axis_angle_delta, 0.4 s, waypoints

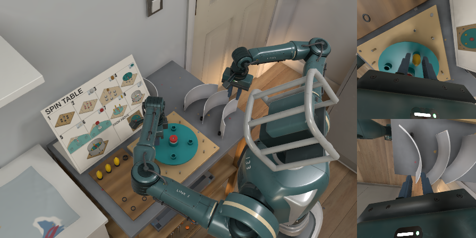R 337 -316 152, 0 0 -100, 99 14 0, 24. L 510 -8 74, 0 0 -100, 66 -75 0, 31. Base. Camera 12 646 1282, 31 -52 -80, -84 -54 2

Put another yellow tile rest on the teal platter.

right position: 0.0 0.0 0.0
left position: 0.1 0.2 2.2; rotation: -0.01 -0.29 -0.96 0.1
base: 0.0 0.0 0.0
